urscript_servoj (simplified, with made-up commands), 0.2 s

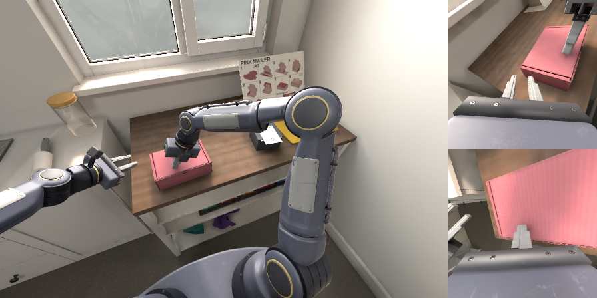R joints -6 36 26 93 -16 48 35, 480 29 847, 9 43 -90, 4 -90 -42, 0. L joints 62 24 63 116 22 15 -105, 516 176 880, 63 -56 -53, -77 -51 -39, 24. Torso joints 344. Base. Head -18 47. Camera 48 -24 1357, 65 -21 -73, -31 -95 0
right: servoj([-0.1089, 0.6220, 0.4484, 1.6220, -0.2851, 0.8433, 0.6053])
right: rq_move(255)
left: servoj([1.0799, 0.4110, 1.0919, 2.0252, 0.3861, 0.2551, -1.8322])
left: rq_move(199)
set_torso([0.344])
set_base([0.000, 0.000, 0.0000])
set_head([-0.3138, 0.8187])

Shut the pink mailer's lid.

right: servoj([-0.1079, 0.6259, 0.4460, 1.6277, -0.2871, 0.8348, 0.6046])
left: servoj([0.9025, 0.3319, 0.9002, 1.9744, 0.3931, 0.3365, -1.6225])
set_base([0.000, 0.000, -0.0002])
set_head([-0.3112, 0.8192])
